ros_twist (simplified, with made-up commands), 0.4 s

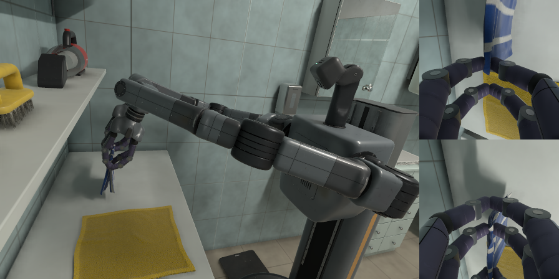R 740 -399 1035, 40 3 -92, -92 1 -40, 0, tips 22 -5 177, 22 7 177, -22 11 176, -22 -8 177. L 740 -242 1034, 40 -2 -92, -92 0 -40, 0, tips 22 7 176, 22 -12 177, -22 -5 177, -22 7 177. Camera 690 588 1445, -32 -88 -35, -95 30 11

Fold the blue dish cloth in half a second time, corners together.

right_twist: {linear: {x: 0.000, y: 0.000, z: 0.000}, angular: {x: 0.00, y: 0.00, z: 0.00}}
right_gripper: {position: 0.000}
right_thumb: {thumb_x: 0.000, thumb_y: 0.000, thumb_z: 0.000}
right_index: {index_x: 0.000, index_y: 0.000, index_z: 0.000}
right_middle: {middle_x: 0.000, middle_y: 0.000, middle_z: 0.000}
right_ring: {ring_x: 0.000, ring_y: 0.000, ring_z: 0.000}
left_twist: {linear: {x: 0.001, y: 0.000, z: 0.000}, angular: {x: -0.01, y: -0.01, z: 0.00}}
left_gripper: {position: 0.000}
left_thumb: {thumb_x: 0.000, thumb_y: 0.000, thumb_z: 0.000}
left_index: {index_x: 0.000, index_y: 0.000, index_z: 0.000}
left_middle: {middle_x: 0.000, middle_y: 0.000, middle_z: 0.000}
left_ring: {ring_x: 0.000, ring_y: 0.000, ring_z: 0.000}
